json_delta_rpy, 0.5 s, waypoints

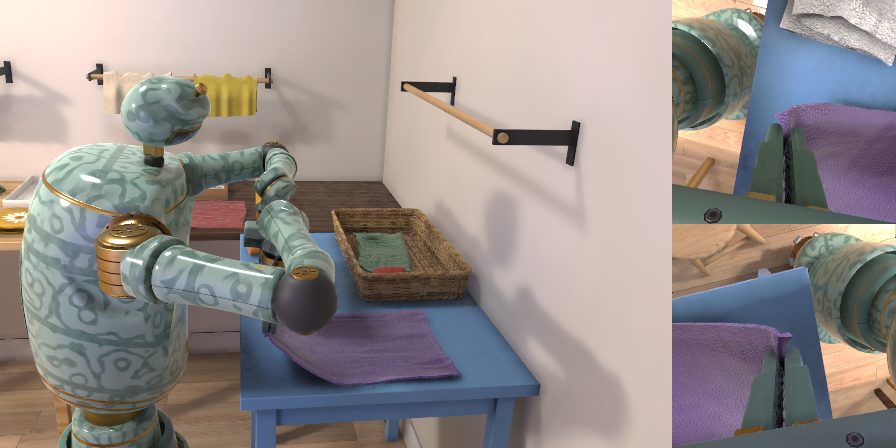R 324 -126 123, -12 1 -99, -99 0 12, 4. L 326 122 121, -11 -1 -99, 99 -1 -11, 4. Base. Camera 263 -1222 715, 16 93 -33, 99 -15 4

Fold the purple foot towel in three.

{"right": {"position": {"x": -20.1, "y": 0.2, "z": 47.5}, "rotation": {"roll": -0.3, "pitch": 5.4, "yaw": 0.0}, "grip": 0.00}, "left": {"position": {"x": -19.9, "y": -0.1, "z": 47.1}, "rotation": {"roll": 0.4, "pitch": 5.9, "yaw": 0.1}, "grip": 0.00}, "base": {"forward": 0.2, "left": 0.0, "turn_left": 0.0}}
